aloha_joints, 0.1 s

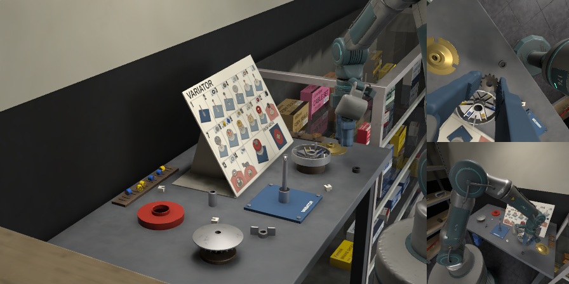R joints 28 21 112 1 52 -80, 442 -220 88, -7 5 -100, -77 63 9, 32. Torso joints 92. Base. Camera -420 1112 719, 67 -64 -38, -70 -72 -1
[0.495, 0.370, 1.948, 0.011, 0.908, -1.388, 0.36, 0.092, 0.000, 0.000, 0.000]

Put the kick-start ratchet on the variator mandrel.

[0.398, 0.289, 2.009, 0.032, 0.933, -1.304, 0.25, 0.092, 0.000, 0.000, 0.000]
